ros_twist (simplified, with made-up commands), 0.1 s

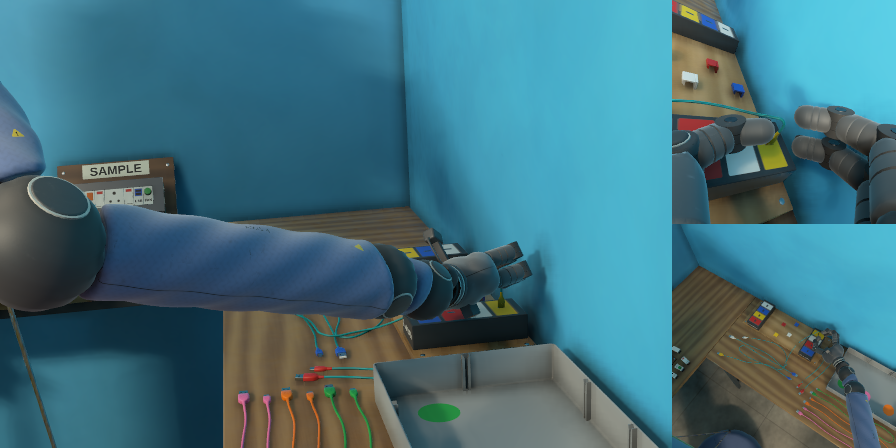R 879 -251 107, 66 71 -23, 72 -51 48, 16, tips 0 -20 158, 15 18 160, -15 18 160. Base. Camera 340 -1481 537, 23 94 -24, 97 -25 -6

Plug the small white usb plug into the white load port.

twist: {linear: {x: -0.002, y: 0.013, z: 0.068}, angular: {x: -0.59, y: -0.29, z: 0.17}}
gripper: {position: 0.016}
thumb: {thumb_x: 0.000, thumb_y: 0.000, thumb_z: 0.000}
index: {index_x: 0.000, index_y: 0.000, index_z: 0.000}
middle: {middle_x: 0.000, middle_y: 0.000, middle_z: 0.000}
cmd_vel: {linear: {x: 0.000, y: 0.000}, angular: {z: 0.00}}
